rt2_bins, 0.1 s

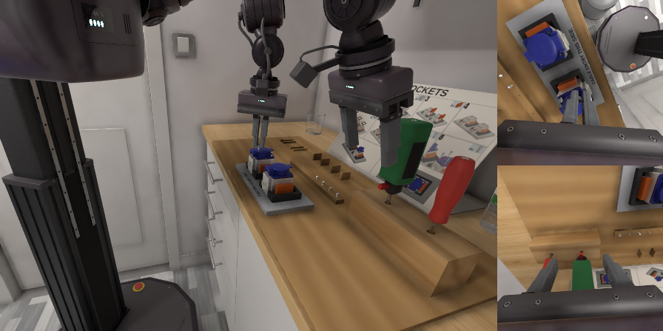R 628 -78 193, 30 16 -94, -49 87 0, 70. L 424 110 119, -3 2 -100, -100 0 3, 6. Base. Camera 512 -476 317, -17 90 -41, 98 21 5

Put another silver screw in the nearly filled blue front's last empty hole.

0 128 128 128 128 128 128 93 128 128 125 126 129 128 255 128 128 128
